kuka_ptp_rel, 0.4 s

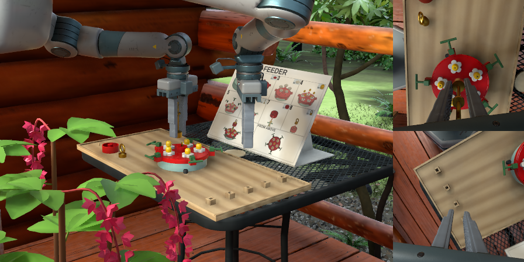R joints 53 75 -78 115 -110 72 -80, 449 -462 879, 1 0 -100, 85 52 1, 22. L joints 57 -11 -79 65 -126 91 152, 555 -185 838, 0 1 -100, 98 -18 0, 26. Torso joints 819. Camera -816 -1031 1292, 84 48 -27, 50 -87 0

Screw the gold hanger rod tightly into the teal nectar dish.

L: PTP_REL {A1 -0.27, A2 -1.30, A3 -0.07, A4 -2.19, A5 -0.42, A6 -0.93, A7 0.54}
L: GRIP(0.0)
